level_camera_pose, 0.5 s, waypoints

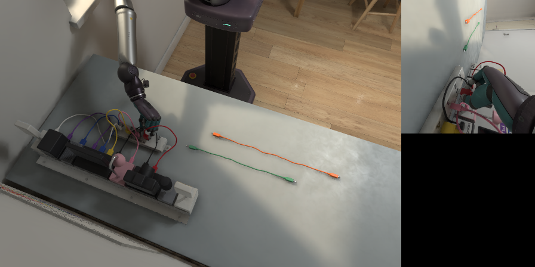R -218 960 448, -26 67 -70, 92 -4 -38, 5, tips 15 32 124, 16 59 126, 7 45 63, -10 43 56, -22 42 51. Base. Camera 1797, -1 90 43, 100 1 0
R446740362474567430592496462005t500500500i500500500m500500500r500500500l500500500 B500500500

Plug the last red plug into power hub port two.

R446742362475568431592494461000t501514496i502485495m500500501r500500499
